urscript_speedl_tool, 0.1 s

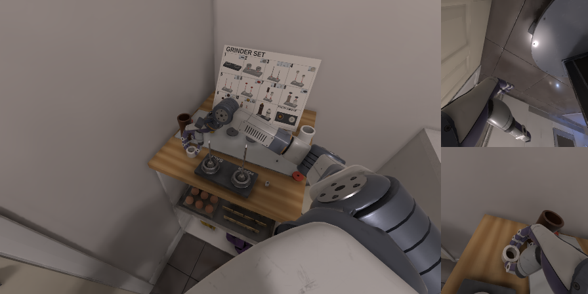R -113 523 480, -20 94 -26, -79 0 61, 35, tips 15 20 125, 24 71 126, 6 70 126, -10 40 66, -22 39 59. L -213 830 -155, 57 21 -80, 48 -87 12, 96, tips 15 12 123, 21 -106 124, 4 -106 125, -13 -107 122, -28 -104 102. Base. Head -37 47. Camera 1413, 0 73 68, 100 0 0

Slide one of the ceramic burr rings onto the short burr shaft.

speedl(in_tool([0.000, 0.000, 0.000, 0.00, 0.00, 0.00]), a=5) # right
rq_move(204) # right
set_thumb([0.005, 0.099, -0.020]) # right
set_index([-0.004, -0.045, -0.009]) # right
set_middle([-0.005, -0.048, -0.017]) # right
set_ring([-0.003, -0.001, -0.014]) # right
set_little([0.004, 0.000, -0.015]) # right
speedl(in_tool([0.000, 0.000, 0.000, 0.00, 0.00, 0.00]), a=5) # left
rq_move(0) # left
set_thumb([0.000, 0.000, 0.000]) # left
set_index([0.000, 0.000, 0.000]) # left
set_middle([0.000, 0.000, 0.000]) # left
set_ring([0.000, 0.000, 0.000]) # left
set_little([0.000, 0.000, 0.000]) # left
set_base([0.000, 0.000, 0.00])
set_head([0.00, 0.00])
